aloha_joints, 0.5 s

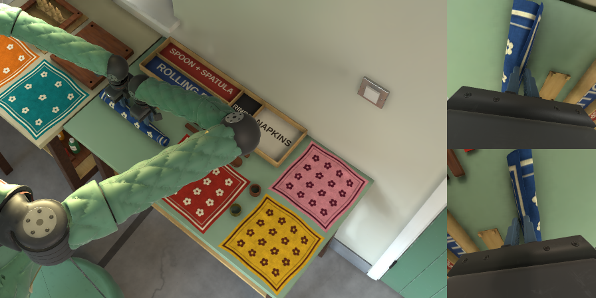R joints 89 37 -119 108 79 -62 -1, 688 -128 42, 0 0 -100, -97 26 0, 10. L joints 86 23 -115 98 82 -65 -27, 720 -13 42, 0 0 -100, 96 -26 0, 11. Torso joints 734. Base. Camera -161 -813 1809, 43 19 -88, 42 -91 0
[1.503, 0.397, -2.000, 1.711, 1.427, -1.127, -0.476, 0.10, 1.550, 0.638, -2.078, 1.879, 1.372, -1.082, -0.010, 0.10, 0.734, 0.000, 0.000, 0.000]

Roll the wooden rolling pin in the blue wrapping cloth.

[1.505, 0.383, -2.001, 1.678, 1.440, -1.123, -0.497, 0.10, 1.547, 0.635, -2.072, 1.851, 1.382, -1.081, -0.036, 0.10, 0.734, 0.000, 0.000, 0.000]
